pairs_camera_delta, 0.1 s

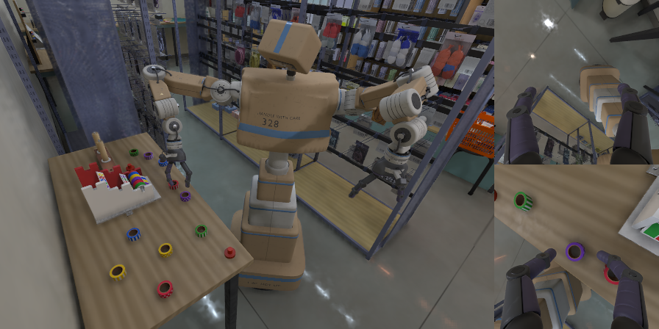R -281 78 1030, 6 97 22, -90 -4 44, 65, tips 0 -41 147, 0 41 147. L 411 101 792, -5 80 60, -100 -9 4, 126, tips 0 75 146, 0 -74 147. Base. Camera 772, 5 -80 -60

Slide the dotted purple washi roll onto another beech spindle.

R: position x=+5 y=+2 z=+0 rotation rx=+0.1 ry=-9.7 rz=-2.1 grip=+1 thumb thumb_x=+0 thumb_y=+0 thumb_z=+0 index index_x=+0 index_y=+1 index_z=+0 | L: position x=+0 y=+0 z=+0 | base forward=+0 left=+0 turn_left=+0.0
